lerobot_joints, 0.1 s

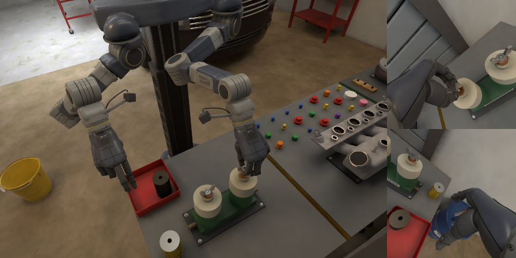R joints 78 65 -57 110 62 -92 15, 451 -372 1088, 0 0 -100, 100 -1 0, 96, tips 15 -12 123, 24 106 124, 6 106 125, -10 40 66, -21 39 59. L joints -63 79 70 69 -68 -68 -6, 598 -60 1055, 0 0 -100, -100 8 0, 12, tips 15 -32 124, 24 -58 125, 6 -59 125, -10 -43 56, -22 -42 50. Torso joints 624. Base. Camera 880 -346 1622, -63 29 -72, 47 88 -6
{"right_j1.pos": 78.3, "right_j2.pos": 65.2, "right_j3.pos": -56.7, "right_j4.pos": 109.9, "right_j5.pos": 62.0, "right_j6.pos": -91.9, "right_j7.pos": 14.8, "right_grip.pos": 100, "right_thumb_x.pos": 15.5, "right_thumb_y.pos": -12.0, "right_thumb_z.pos": 122.9, "right_index_x.pos": 24.2, "right_index_y.pos": 105.8, "right_index_z.pos": 124.3, "right_middle_x.pos": 6.2, "right_middle_y.pos": 106.0, "right_middle_z.pos": 125.4, "right_ring_x.pos": -9.8, "right_ring_y.pos": 40.1, "right_ring_z.pos": 66.1, "right_little_x.pos": -21.1, "right_little_y.pos": 39.1, "right_little_z.pos": 59.4, "left_j1.pos": -63.2, "left_j2.pos": 79.3, "left_j3.pos": 69.6, "left_j4.pos": 68.9, "left_j5.pos": -68.2, "left_j6.pos": -67.8, "left_j7.pos": -6.5, "left_grip.pos": 12, "left_thumb_x.pos": 14.6, "left_thumb_y.pos": -31.8, "left_thumb_z.pos": 124.2, "left_index_x.pos": 23.7, "left_index_y.pos": -58.1, "left_index_z.pos": 125.2, "left_middle_x.pos": 6.0, "left_middle_y.pos": -59.4, "left_middle_z.pos": 125.3, "left_ring_x.pos": -10.2, "left_ring_y.pos": -43.2, "left_ring_z.pos": 55.9, "left_little_x.pos": -21.9, "left_little_y.pos": -41.9, "left_little_z.pos": 50.4, "t1.pos": 624.2, "forward.pos": 0.0, "left.pos": 0.0, "turn_left.pos": 0.0}

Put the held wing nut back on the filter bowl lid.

{"right_j1.pos": 78.3, "right_j2.pos": 65.2, "right_j3.pos": -56.7, "right_j4.pos": 109.9, "right_j5.pos": 62.0, "right_j6.pos": -91.9, "right_j7.pos": 14.8, "right_grip.pos": 100, "right_thumb_x.pos": 15.5, "right_thumb_y.pos": -12.1, "right_thumb_z.pos": 122.9, "right_index_x.pos": 24.1, "right_index_y.pos": 105.7, "right_index_z.pos": 124.4, "right_middle_x.pos": 6.2, "right_middle_y.pos": 106.2, "right_middle_z.pos": 125.4, "right_ring_x.pos": -9.9, "right_ring_y.pos": 40.1, "right_ring_z.pos": 65.8, "right_little_x.pos": -21.7, "right_little_y.pos": 39.2, "right_little_z.pos": 58.9, "left_j1.pos": -63.1, "left_j2.pos": 79.1, "left_j3.pos": 69.7, "left_j4.pos": 69.0, "left_j5.pos": -68.0, "left_j6.pos": -67.6, "left_j7.pos": -6.6, "left_grip.pos": 0, "left_thumb_x.pos": 15.8, "left_thumb_y.pos": -42.7, "left_thumb_z.pos": 121.2, "left_index_x.pos": 22.8, "left_index_y.pos": -54.2, "left_index_z.pos": 123.7, "left_middle_x.pos": 5.5, "left_middle_y.pos": -53.3, "left_middle_z.pos": 122.6, "left_ring_x.pos": -10.5, "left_ring_y.pos": -42.6, "left_ring_z.pos": 55.7, "left_little_x.pos": -21.2, "left_little_y.pos": -41.0, "left_little_z.pos": 50.9, "t1.pos": 624.2, "forward.pos": -0.1, "left.pos": -0.1, "turn_left.pos": 0.0}
